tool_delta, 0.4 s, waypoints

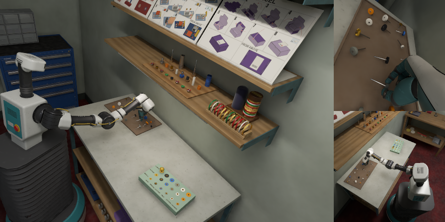R -54 1150 1524, 2 100 0, -37 1 93, 3, tips 15 34 124, 16 60 126, 6 44 70, -10 40 62, -22 39 56. Base. Camera 1189, 7 57 82, 99 -13 0

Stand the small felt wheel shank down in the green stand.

R490452462511478523497t501504499i500495498m500500500r500501499l501501499 B500500500
